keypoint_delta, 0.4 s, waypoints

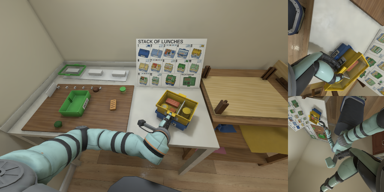R 457 -58 -125, -69 -41 59, -59 80 -13, 81, tips 13 -10 103, 18 89 104, 3 90 105. L 99 458 283, 52 -7 85, -3 -100 -6, 16, tips 13 -25 104, 20 -54 105, 5 -53 105. Base. Head 16 42. Camera 572, -3 75 66, 100 4 0

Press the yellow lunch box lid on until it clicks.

R499500499501499500501500500 L501452500502536504498519497t500496500i500505500m500505500 B500500500
